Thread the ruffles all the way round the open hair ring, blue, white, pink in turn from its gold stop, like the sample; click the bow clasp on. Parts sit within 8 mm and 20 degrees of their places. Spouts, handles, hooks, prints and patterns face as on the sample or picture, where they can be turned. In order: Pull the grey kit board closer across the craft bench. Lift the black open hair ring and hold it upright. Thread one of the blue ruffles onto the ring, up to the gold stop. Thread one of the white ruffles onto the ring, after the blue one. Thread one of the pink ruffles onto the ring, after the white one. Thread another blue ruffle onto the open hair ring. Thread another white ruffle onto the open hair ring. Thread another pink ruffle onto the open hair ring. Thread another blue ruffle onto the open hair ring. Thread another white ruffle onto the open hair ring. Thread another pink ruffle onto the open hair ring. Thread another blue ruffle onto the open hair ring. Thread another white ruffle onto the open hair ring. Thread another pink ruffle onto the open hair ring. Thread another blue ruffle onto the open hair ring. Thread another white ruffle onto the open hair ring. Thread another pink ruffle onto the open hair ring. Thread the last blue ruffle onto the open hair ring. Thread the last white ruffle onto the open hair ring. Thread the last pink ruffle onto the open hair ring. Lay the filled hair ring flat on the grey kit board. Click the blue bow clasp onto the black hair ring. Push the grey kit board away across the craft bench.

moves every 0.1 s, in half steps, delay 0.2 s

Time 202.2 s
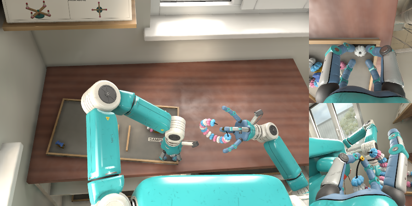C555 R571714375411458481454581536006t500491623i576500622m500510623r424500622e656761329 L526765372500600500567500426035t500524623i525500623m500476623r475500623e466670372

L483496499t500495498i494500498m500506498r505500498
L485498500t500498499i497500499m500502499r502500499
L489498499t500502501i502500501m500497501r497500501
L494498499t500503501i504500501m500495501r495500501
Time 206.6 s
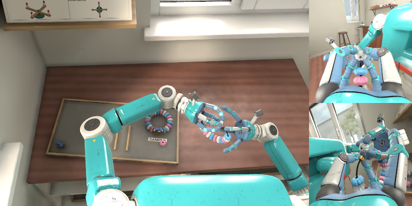C555 R571714375411458481454581536006t500491623i576500622m500510623r424500622e656761329 L565709377585495448459432439022t500518623i518500622m500483622r482500623e458719369

L500510500503498503500
L498506499
L497500501
L495498502
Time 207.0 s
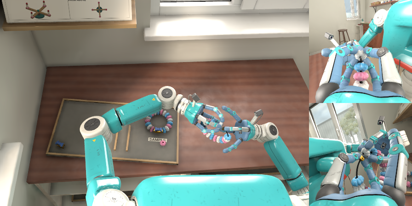C555 R571714375411458481454581536006t500491623i576500622m500510623r424500622e656761329 L565712378586498448461432438022t500518623i518500622m500482623r482500622e457719369

L495498502499502497500
L492498503497500497500
L489498504494500493500
L487500505491500485500
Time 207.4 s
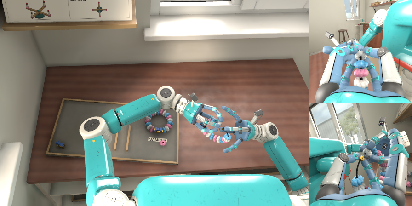C555 R571714375411458481454581536006t500491623i576500622m500510623r424500622e656761329 L564712379585497448460432439022t500518623i518500622m500482623r482500622e457720369

L489502506490502480500e506536487
L489504506488502479500
L489504506486502478500
L491504505487500481500
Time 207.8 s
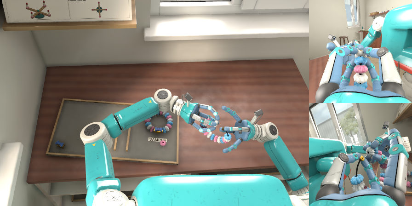C555 R571714375411458481454581536006t500491623i576500622m500510623r424500622e656761329 L561713380584482448451433444022t500518623i518500622m500482623r482500622e458727366

L495502502491500485500
hold
hold
hold
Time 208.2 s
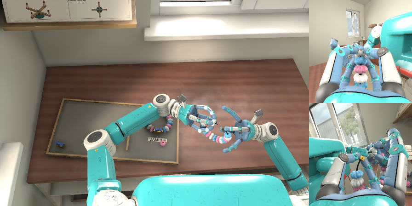C555 R571714375411458481454581536006t500491623i576500622m500510623r424500622e656761329 L559713381581469450444435449022t500518623i518500622m500482623r482500622e459733364

hold
L498498499t500496498i496500498m500504498r504500498
Lt500499499i499500499m500501499r502500499
Lt500501500i501500500m500499500r499500500
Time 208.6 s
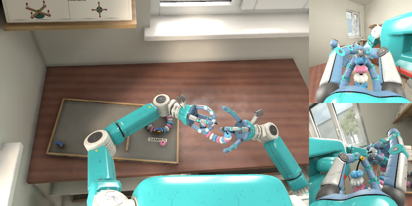C555 R571714375411458481454581536006t500491623i576500622m500510623r424500622e656761329 L559713381581469450444435449022t500518623i518500622m500482623r482500622e460733364

Lt500502500i502500500m500498500r498500500
Lt500503500i504500500m500497500r497500500
L501494498t500504500i505500500m500495500r496500500
L502482496505500509500t500504500m500495500
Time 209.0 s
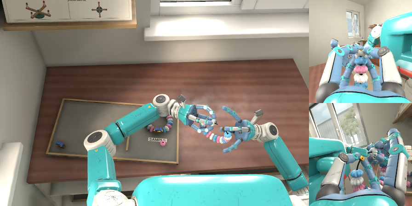C555 R571714375411458481454581536006t500491623i576500622m500510623r424500622e656761329 L559714381581470450444435449027t500521623i520500622m500480623r480500622e459733364

L502468496511500518500
L481456507515498529500i501500501r498500501
L457454522520496538500t500499500m500501500r500500501
L435476531524492549500t500495499i495500499m500507498r506500499
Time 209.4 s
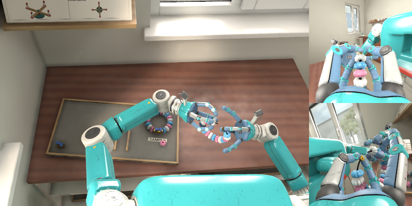C555 R571714375411458481454581536006t500491623i576500622m500510623r424500622e656761329 L559710381583480448450433445035t500524623i524500622m500476623r476500623e458728366

L427508530524490557500t500494498i493500497m500509497r508500497e436386499
L429540516526490563500t500501500i500500501m500499500r499500500
L434560500525490565500t500503501i503500501r497500501
L440570492526490563500
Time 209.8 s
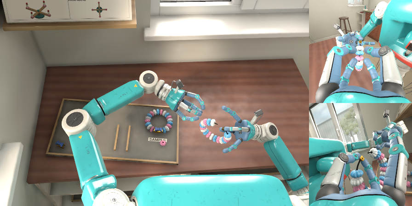C555 R571714375411458481454581536006t500491623i576500622m500510623r424500622e656761329 L545709388586522453480430431025t500520622i520500621m500482621r481500622e445706368

L441574490526490563500m500498501
L441576488525490565500
L444576487525490565500e499428488
L454576490526492563500
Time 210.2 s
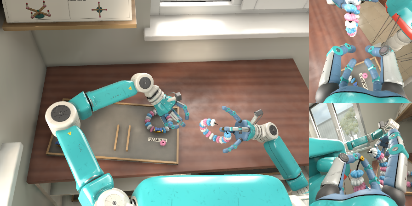C555 R571714375411458481454581536006t500491623i576500622m500510623r424500622e656761329 L532726386567567468517444419033t500523623i523500623m500477623r477500623e436689364

L462576491526492563500
L477574494526490563500
L486570496525490560500
L495552497520492547500
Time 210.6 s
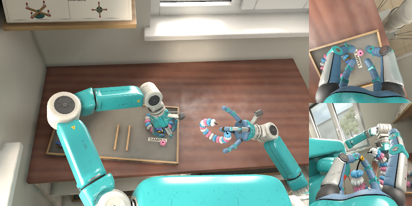C555 R571714375411458481454581536006t500491623i576500622m500510623r424500622e656761329 L521746385525596489544479413033t500523623i523500623m500477623r477500623e443673365

L499532497515494529500
L499516497509498515500
hold
hold
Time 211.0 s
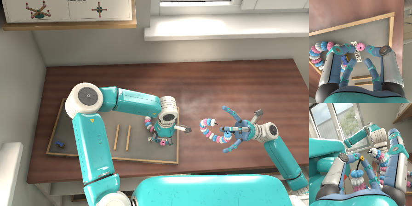C555 R571714375411458481454581536006t500491623i576500622m500510623r424500622e656761329 L519755385500600501550501413033t500523623i523500623m500477623r477500623e455670369

hold
L501510498
L501522498
L500532500
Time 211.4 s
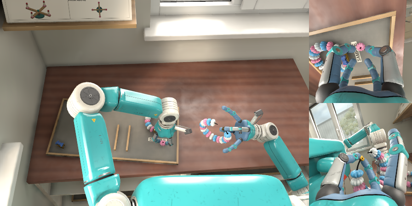C555 R571714375411458481454581536006t500491623i576500622m500510623r424500622e656761329 L519755385500600501550501413033t500523623i523500623m500477623r477500623e456670369

L498534499
L499532497
L500524500500500500500t500496500i496500500m500504500r504500500
L500514500t500495500i495500500m500505500r505500500
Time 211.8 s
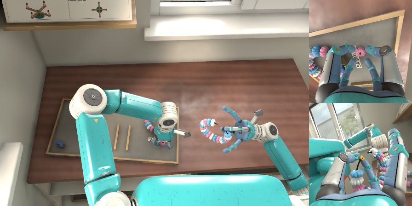C555 R571714375411458481454581536006t500491623i576500622m500510623r424500622e656761329 L519763385500600501550501413033t500523623i523500623m500477623r477500623e457676371

Lt500495500m500505500r505500500
Rm500489494 L500500500t500495500i495500500m500505500r505500500
Lt500497499i496500499m500504499r504500499
Lt500494498i492500497m500508497r508500497
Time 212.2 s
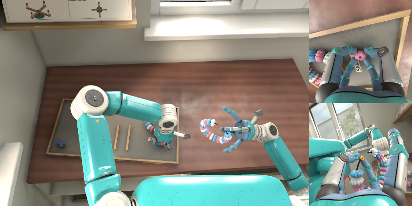C555 R571714375411458481454581536006t500491623i576500622m500510623r424500622e656761329 L519765385500600500550500413024t500519623i519500623m500482623r482500623e457677371

L497496501501500498500t500494497
L497476501496502489500i492500497m500507497e474490490
L501448498489504475500r507500497e452486480
L513412500483508457500
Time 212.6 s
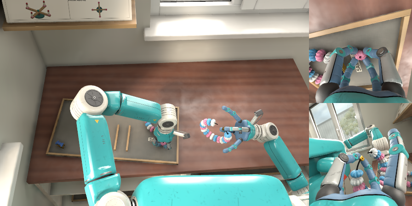C555 R571714375411458481454581536006t500491623i576500622m500510623r424500622e656761329 L519764385503600499549498413020t500517623i517500623m500483623r484500623e455676370

L529388500477510441500
L545378503473512435500
L557380505472512432500
L566384506472512432500
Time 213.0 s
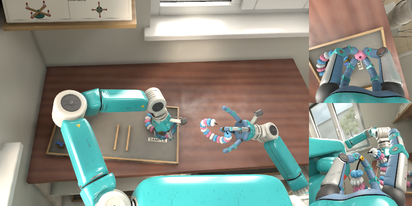C555 R571714375411458481454581536006t500491623i576500622m500510623r424500622e656761329 L524745385535592485539471413020t500517623i517500623m500483623r484500623e443676365

L566384504472512432500
L567384502472514432500e522560519
L572390498472514432500e537562524
L583416483472512432500e550580525
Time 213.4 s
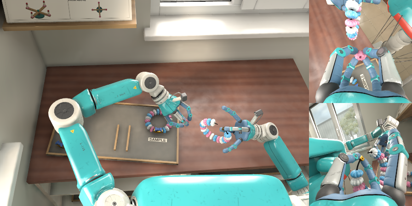C555 R571714375411458481454581536006t500491623i576500622m500510623r424500622e656761329 L540716386575554462504439421020t500517623i517500623m500483623r484500623e440689366

L592446468472512432500e561602521
L586482458474510442500
L571510460481508456500
L544528472489504475500
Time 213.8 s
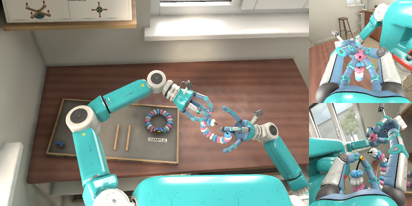C555 R571714375411458481454581536006t500491623i576500622m500510623r424500622e656761329 L559703381586505449466431436020t500517623i517500623m500483623r484500623e452709370

L523534484
L510522493501500498500
hold
hold
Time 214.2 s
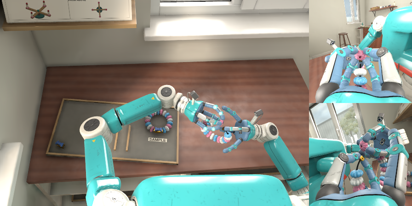C555 R571714375411458481454581536006t500491623i576500622m500510623r424500622e656761329 L565708377585493448457433439020t500517623i517500623m500483623r484500623e458720369

hold
L498506499
L498514499501502503500
L500514500503502503500
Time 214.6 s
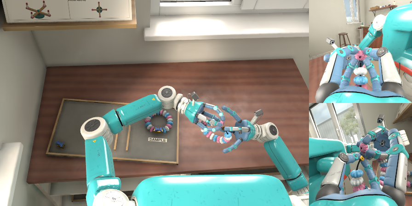C555 R571714375411458481454581536006t500491623i576500622m500510623r424500622e656761329 L565709377585493448457433439020t500517623i517500623m500483623r484500623e458720369

L500508500503500503500
L498504499
L496502500
L495500502
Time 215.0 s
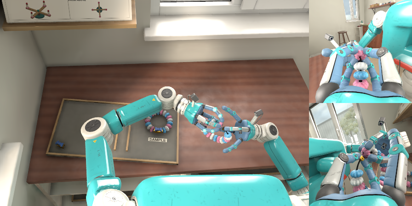C555 R571714375411458481454581536006t500491623i576500622m500510623r424500622e656761329 L565712378585496447458433439020t500517623i517500623m500483623r484500623e458720369

L495498502
L492498503497500497500t500496499i492499497m500507497r508499497
L489500504495500491500
L489500506491500485500
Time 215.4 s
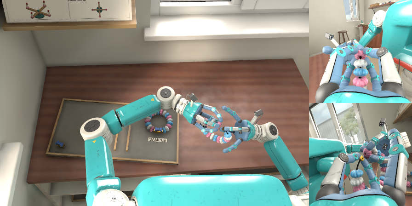C555 R571714375411458481454581536006t500491623i576500622m500510623r424500622e656761329 L563712379585495447458433439020t500517623i517500623m500483623r484500623e457721369

L489502506489502482500
L489504506486502478500
L489504506485502475500
L491506505485502475500
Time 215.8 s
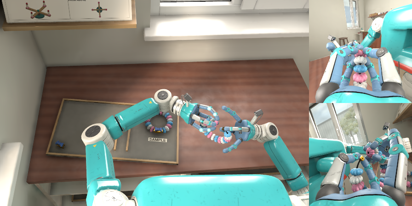C555 R571714375411458481454581536006t500491623i576500622m500510623r424500622e656761329 L561713380583482447450434444020t500517623i517500623m500483623r484500623e458727367

L491506505488502479500
L495502502492500488500
hold
Li492499496r508499496
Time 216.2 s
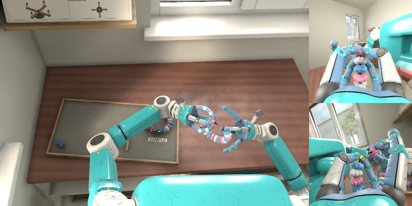C555 R571714375411458481454581536006t500491623i576500622m500510623r424500622e656761329 L559714381578463449439438451020t500517623i517500623m500483623r484500623e462736362

Rm500490495 L498498499500500500500
Lt500497498i494499497m500505497r506499497
Lt500499499i498500499m500502499r502500499
Lt500501500i501500500m500499500r499500500
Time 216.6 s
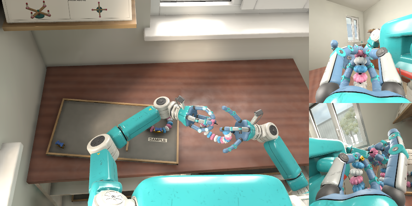C555 R571714375411458481454581536006t500491623i576500622m500510623r424500622e656761329 L559714381578463450439438451020t500517623i517500623m500483623r484500623e462737362

Lt500502500i502500500m500498500r498500500
Lt500503500i503500500m500497500r497500500
Lt500504500i504500500m500496500r496500500
L501496498502500501500t500505500i505500500m500494500r494500500
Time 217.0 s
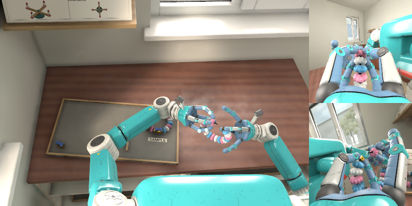C555 R571714375411458481454581536006t500491623i576500622m500510623r424500622e656761329 L559714382578463450439438451025t500519623i519500623m500481623r481500623e462737362

L502482496507500510500t500504500
L496464498511498518500t500503500i504500500m500496500r496500500e471448520
L465456514513496530500t500505500i506500500m500495500r494500500e443422522
L429462533511492538500m500496500e420412511
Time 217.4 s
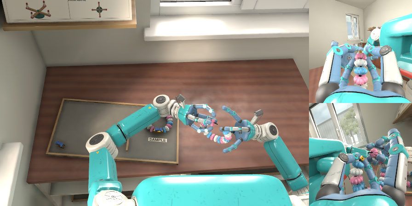C555 R571714375411458481454581536006t500491623i576500622m500510623r424500622e656761329 L559712381580468449442437449035t500524623i523500623m500476623r476500623e461736363

L397486532508486544500m500497500e396418487
L381510520505480546500e383422463
L371526502502478547500e380426445
L372530491502480547500
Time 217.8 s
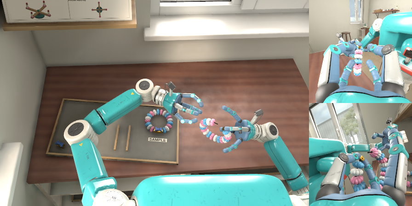C555 R571714375411458481454581536006t500491623i576500622m500510623r424500622e656761329 L539709388590500456471426440044t500529623i529500623m500472623r471500623e438714362

L372532487502482547500
L372530485502482547500
L374530486502480547500e435430421
L373532488501480549500e446428422
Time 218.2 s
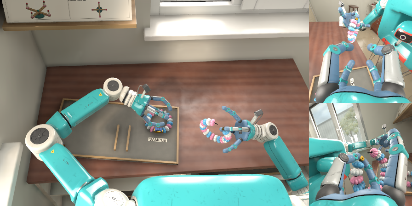C555 R571714375411458481454581536006t500491623i576500622m500510623r424500622e656761329 L511717386589533470508423437044t500529623i529500623m500471623r471500623e417699346

L373530488502480547500
L374530486502482547500
L374532486502482547500
L376532487502480547500
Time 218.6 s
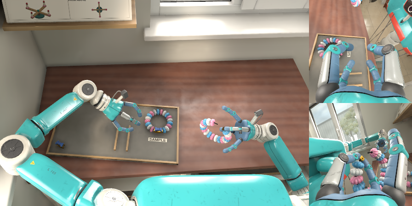C555 R571714375411458481454581536006t500491623i576500622m500510623r424500622e656761329 L487724384578560482539431439044t500529623i529500623m500471623r471500623e409689333

L376532487501480549500
L376532487501480549500
L375534489502480547500
L378536488502482547500
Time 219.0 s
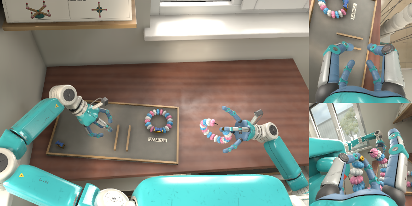C555 R571714375411458481454581536006t500491623i576500622m500510623r424500622e656761329 L455733381550587494572455448044t500529623i529500623m500471623r471500623e404680317

L386538489503484546500
L395542493503488541500
L407546497501492536500
L417550499500498529500
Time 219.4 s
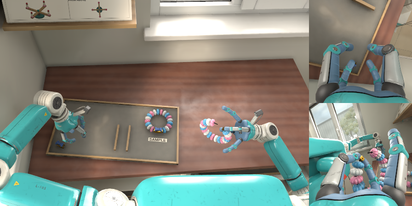C555 R571714375411458481454581536006t500491623i576500622m500510623r424500622e656761329 L432741379522597500588480456044t500529623i529500623m500471623r471500623e403677311

L436542501501500522500
L454532499501500518500
L475516497501500512500
L492504498
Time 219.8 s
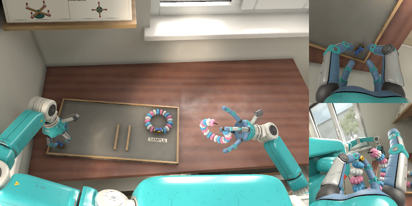C555 R571714375411458481454581536006t500491623i576500622m500510623r424500622e656761329 L414752379501600500591499458044t500529623i529500623m500471623r471500623e403679310

hold
hold
hold
hold
L502496501
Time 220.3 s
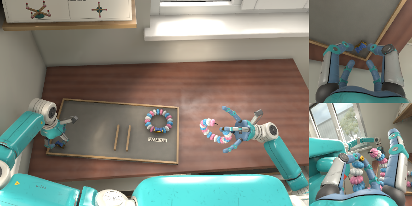C555 R571714375411458481454581536006t500491623i576500622m500510623r424500622e656761329 L413753379499600500591501458044t500529623i529500623m500471623r471500623e403680310

hold
hold
hold
L498510499500506500500
L496522498500510500500
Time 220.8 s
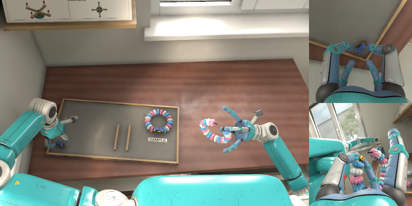C555 R571714375411458481454581536006t500491623i576500622m500510623r424500622e656761329 L413753379499600500591501458044t500529623i529500623m500471623r471500623e403680310

L496528498500508500500e501502507
L498528499
L500524500
L499522497
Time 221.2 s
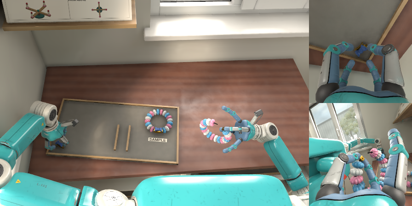C555 R571714375411458481454581536006t500491623i576500622m500510623r424500622e656761329 L413758380499600501588501453044t500529623i529500623m500471623r471500623e403681312

L499512497
hold
hold
Lt500496500i496500500m500504500r504500500
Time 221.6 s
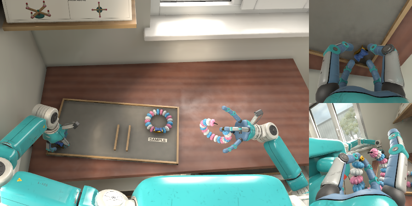C555 R571714375411458481454581536006t500491623i576500622m500510623r424500622e656761329 L413762379499600500588501453044t500529623i529500623m500471623r471500623e403682312

Lt500495500i495500500r505500500
Lt500495500m500504500r505500500
Lt500495500i495500500m500505500r505500500
Lt500495500i495500500r505500500
Lt500495500i495500500m500505500r505500500
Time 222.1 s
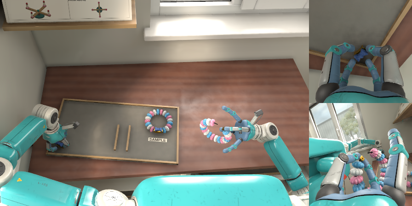C555 R571714375411458481454581536006t500491623i576500622m500510623r424500622e656761329 L413762379499600500588501453036t500524623i525500623m500475623r475500623e403682312

Lt500495500i495500500m500505500r505500500
Lt500500499i495500500m500501500r505500500
Lt500501500i495500500m500500499r505500500
Li495500500r506500500
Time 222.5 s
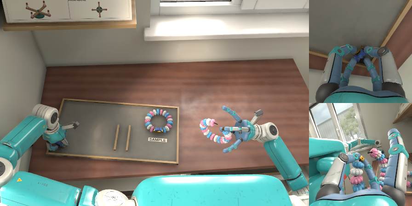C555 R571714375411458481454581536006t500491623i576500622m500510623r424500622e656761329 L413762379499600500588501453028t500519624i520500623m500478624r480500623e403682312

Li495500500r506500500
Li495500500r506500500
Li495500500
Lt500495498i496500498m500504499r505500497
